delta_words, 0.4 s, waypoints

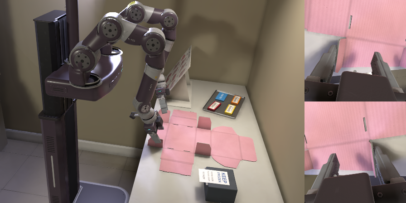R 95 796 1193, 41 86 31, -16 41 -90, 65. L 131 795 1421, 27 86 -44, -16 -41 -90, 65. Base. Camera 1667, 4 46 89, 100 -8 0

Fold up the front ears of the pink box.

R right 7 down 14 away 39 tipaway 1 tipright 1 close 36 L left 7 down 15 near 38 tipnear 1 close 35 B500500500
